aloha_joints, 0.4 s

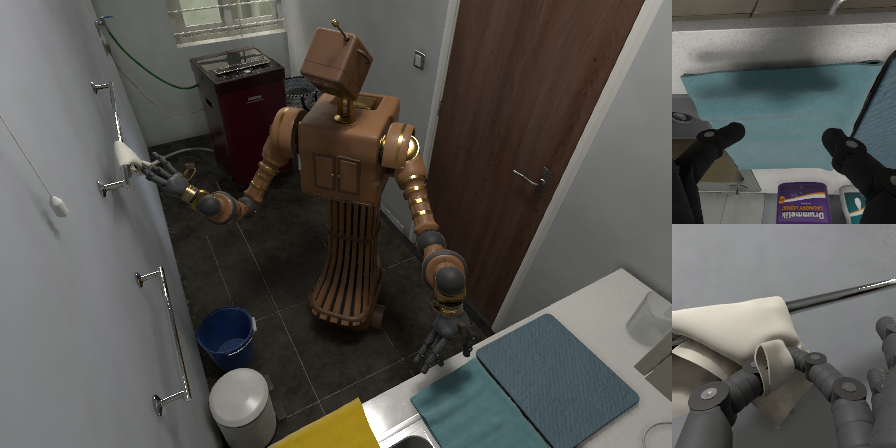R joints 26 22 111 -90 -68 163, 526 -524 1309, 11 -81 58, -87 -35 -33, 0, tips 0 -8 145, 23 78 145, 0 8 149, -23 78 145. L joints 52 27 72 9 -103 -67, 705 522 1021, 32 25 -91, -62 79 0, 62, tips 0 41 145, 23 -101 131, 0 -39 147, -23 -103 129. Torso joints 726. Camera 1314 395 1998, -70 -24 -67, -32 95 -1
[0.899, 0.475, 1.249, 0.157, -1.796, -1.163, 0.49, 0.000, 0.041, 0.145, 0.023, -0.101, 0.131, 0.000, -0.039, 0.147, -0.023, -0.103, 0.129, 0.446, 0.388, 1.946, -1.568, -1.191, 2.853, 0.00, 0.000, -0.008, 0.145, 0.023, 0.078, 0.145, 0.000, 0.008, 0.149, -0.023, 0.078, 0.145, 0.726]

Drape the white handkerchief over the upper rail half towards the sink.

[0.899, 0.475, 1.249, 0.157, -1.796, -1.163, 0.49, 0.000, 0.041, 0.145, 0.023, -0.104, 0.128, 0.000, -0.040, 0.147, -0.023, -0.103, 0.128, 0.445, 0.389, 1.946, -1.567, -1.192, 2.853, 0.00, 0.000, 0.015, 0.132, 0.023, 0.078, 0.145, 0.000, -0.030, 0.123, -0.023, 0.078, 0.145, 0.726]
